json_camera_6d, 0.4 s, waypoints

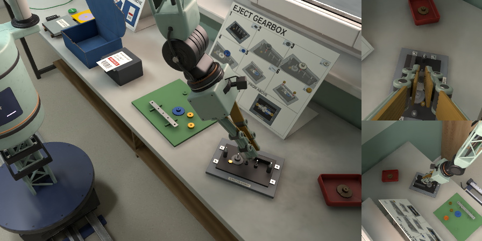R 193 75 846, 54 72 45, -37 68 -63, 11. Camera 757, 0 -69 -72
{"arm": {"position": [0.193, 0.075, 0.846], "rotation": [0.756, -0.173, -0.631, -0.375, 0.676, -0.635], "gripper": 0.011}}

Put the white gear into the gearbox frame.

{"arm": {"position": [0.193, 0.079, 0.850], "rotation": [0.757, -0.173, -0.630, -0.375, 0.676, -0.635], "gripper": 0.007}}
